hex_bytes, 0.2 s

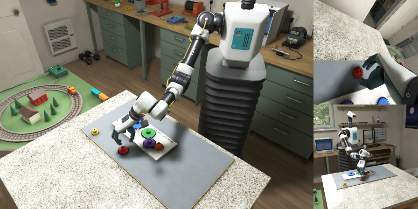R -154 791 732, 0 100 0, -99 1 -17, 33, tips 15 23 124, 24 71 125, 6 71 125, -10 40 66, -21 39 60. Base. Camera 869, -1 62 78, 100 2 0

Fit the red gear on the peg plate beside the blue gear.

80587B8B5805808834A76800800800800800800800800800800800800800800800800800800
